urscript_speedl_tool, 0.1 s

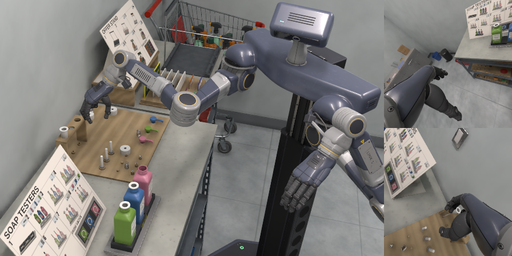R -279 1032 1517, 1 100 0, -90 1 -43, 46, tips 15 16 124, 23 77 126, 7 77 126, -10 40 66, -21 39 59. L 352 905 1008, 0 100 0, 80 0 60, 96, tips 15 12 123, 21 -106 124, 4 -106 125, -13 -107 122, -28 -104 102. Base. Camera 1286, 4 57 82, 100 -6 0

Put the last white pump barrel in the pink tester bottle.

speedl(in_tool([-0.174, 0.211, 0.017, 0.00, -0.01, 0.26]), a=5) # right
rq_move(134) # right
set_thumb([0.000, 0.000, 0.000]) # right
set_index([0.000, 0.000, 0.000]) # right
set_middle([0.000, 0.000, 0.000]) # right
set_ring([0.000, 0.000, 0.000]) # right
set_little([0.000, 0.000, 0.000]) # right
speedl(in_tool([0.000, 0.000, 0.000, 0.00, 0.00, 0.00]), a=5) # left
rq_move(0) # left
set_thumb([0.000, 0.000, 0.000]) # left
set_index([0.000, 0.000, 0.000]) # left
set_middle([0.000, 0.000, 0.000]) # left
set_ring([0.000, 0.000, 0.000]) # left
set_little([0.000, 0.000, 0.000]) # left
set_base([0.000, 0.000, 0.00])
